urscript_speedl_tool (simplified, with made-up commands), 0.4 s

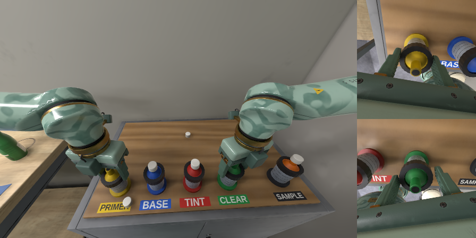R 161 329 185, -1 100 -1, 95 1 32, 68. L -184 329 170, 0 100 0, 99 0 -11, 58. Base. Camera 419, 0 62 79, 100 0 0

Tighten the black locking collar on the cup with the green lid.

right: speedl(in_tool([0.001, 0.002, -0.001, 0.00, 0.00, -0.01]), a=5)
right: rq_move(136)
left: speedl(in_tool([0.000, 0.000, 0.000, 0.00, 0.00, 0.00]), a=5)
left: rq_move(140)
set_base([0.000, 0.000, 0.000])
